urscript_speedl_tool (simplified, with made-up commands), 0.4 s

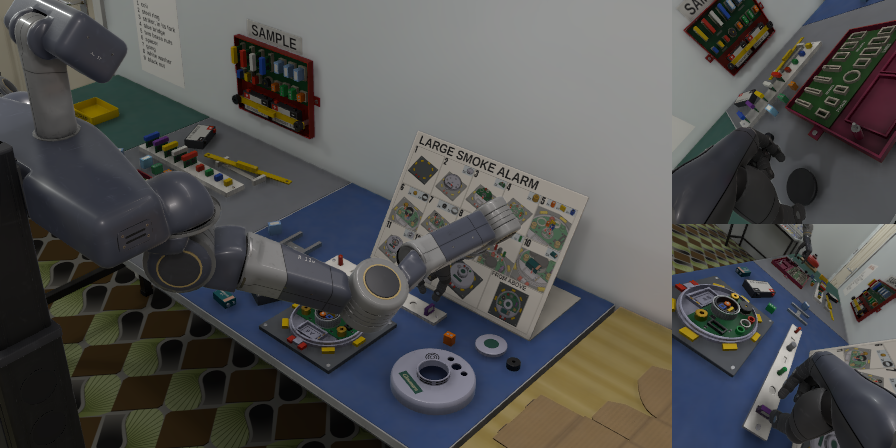R 173 1012 1376, -3 100 3, -72 -4 69, 7, tips 15 31 125, 16 62 125, 6 44 74, -10 40 66, -21 39 60. L -666 1025 1916, 2 100 0, -90 1 -43, 38, tips 15 -10 124, 15 -84 125, 6 -44 74, -10 -40 66, -21 -39 59. Base. Camera 1070, 0 53 85, 100 1 0

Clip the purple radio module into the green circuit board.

right: speedl(in_tool([0.001, -0.003, 0.014, 0.00, 0.00, 0.04]), a=5)
right: rq_move(238)
right: set_thumb([0.000, 0.000, 0.000])
right: set_index([0.000, 0.000, 0.000])
right: set_middle([0.000, 0.000, 0.000])
right: set_ring([0.000, 0.000, 0.000])
right: set_little([0.000, 0.000, 0.000])
left: speedl(in_tool([0.001, 0.001, 0.000, 0.00, 0.00, 0.00]), a=5)
left: rq_move(153)
left: set_thumb([0.000, 0.000, 0.000])
left: set_index([0.000, 0.000, 0.000])
left: set_middle([0.000, 0.000, 0.000])
left: set_ring([0.000, 0.000, 0.000])
left: set_little([0.000, 0.000, 0.000])
set_base([0.000, 0.000, 0.000])
